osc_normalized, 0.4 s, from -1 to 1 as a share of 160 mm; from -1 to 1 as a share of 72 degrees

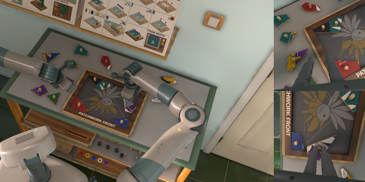R 616 -119 89, -1 0 -100, 100 -5 -1, 12. L 597 183 88, 44 -15 -89, -35 -94 -2, 36. Base. Camera -192 -312 1451, 54 11 -83, 34 -93 10

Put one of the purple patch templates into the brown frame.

[0.186, 0.387, -0.067, 0.004, 0.001, -0.137, 1.00, -0.255, 0.304, -0.148, 0.067, 0.129, -0.141, 0.44, 0.000, 0.000, 0.000]
